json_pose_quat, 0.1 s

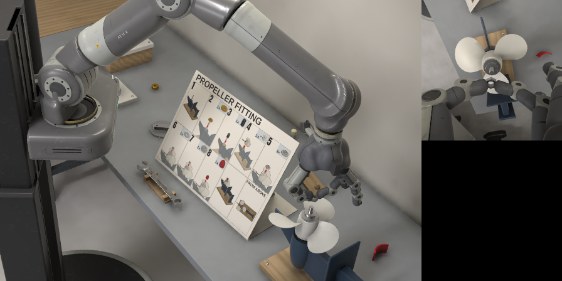R 644 -273 271, 0 0 -100, 96 27 -1, 9, tips 0 -18 158, 30 95 176, 0 14 160, -30 94 176. Base. Camera 318 -1370 1308, 6 78 -62, 100 -3 5
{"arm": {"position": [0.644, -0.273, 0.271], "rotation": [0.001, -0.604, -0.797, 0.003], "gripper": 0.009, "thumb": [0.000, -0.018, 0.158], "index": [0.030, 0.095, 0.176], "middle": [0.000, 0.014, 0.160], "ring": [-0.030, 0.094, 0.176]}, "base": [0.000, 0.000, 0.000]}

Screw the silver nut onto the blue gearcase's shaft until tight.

{"arm": {"position": [0.644, -0.272, 0.267], "rotation": [0.001, -0.605, -0.796, 0.002], "gripper": 0.000, "thumb": [0.000, -0.013, 0.155], "middle": [0.000, 0.006, 0.156], "ring": [-0.030, 0.095, 0.176]}}
